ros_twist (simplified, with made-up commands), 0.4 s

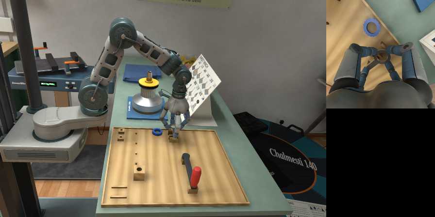R 571 80 915, 0 0 -100, 100 2 0, 39, tips 0 -27 157, 34 0 157, 0 31 157, -65 0 158. Base. Camera 374 -851 1550, 13 86 -50, 99 -9 10

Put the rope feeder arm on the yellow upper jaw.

twist: {linear: {x: -0.053, y: 0.095, z: 0.158}, angular: {x: 0.00, y: -0.01, z: -0.39}}
gripper: {position: 0.024}
thumb: {thumb_x: 0.000, thumb_y: 0.000, thumb_z: 0.000}
index: {index_x: 0.000, index_y: 0.000, index_z: 0.000}
middle: {middle_x: 0.000, middle_y: 0.000, middle_z: 0.000}
ring: {ring_x: 0.000, ring_y: 0.000, ring_z: 0.000}
cmd_vel: {linear: {x: 0.000, y: 0.000}, angular: {z: 0.000}}
